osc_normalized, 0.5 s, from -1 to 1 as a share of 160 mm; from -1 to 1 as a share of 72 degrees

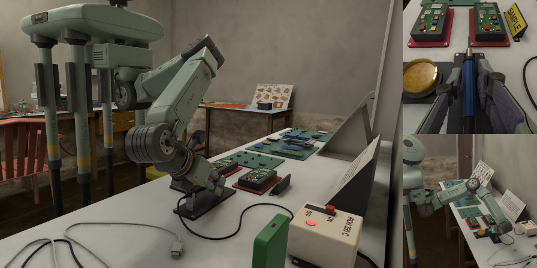R 674 -133 36, 1 82 -57, 100 -2 -1, 23. Base. Camera 999 -647 289, -57 80 -21, 81 58 3

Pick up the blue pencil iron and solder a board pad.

[0.000, 0.000, 0.000, 0.000, 0.000, 0.000, 1.00, 0.000, 0.000, 0.000]
